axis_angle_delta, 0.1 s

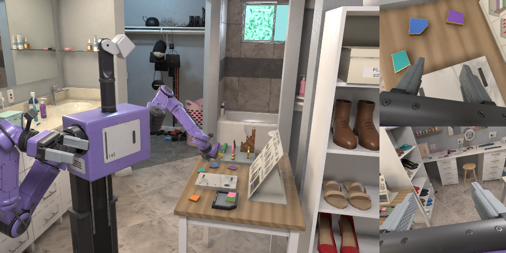R 351 -352 481, 82 55 -18, 55 -83 -2, 94. L 187 612 104, 1 62 -78, 100 -1 0, 62. Base. Camera 1124 -834 809, -59 76 -28, 79 61 1

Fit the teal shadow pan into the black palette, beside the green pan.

right position: 0.0 0.0 0.0
left position: -5.5 0.5 -1.7; rotation: 0.11 0.01 0.99 12.8
base: 0.0 0.0 0.0
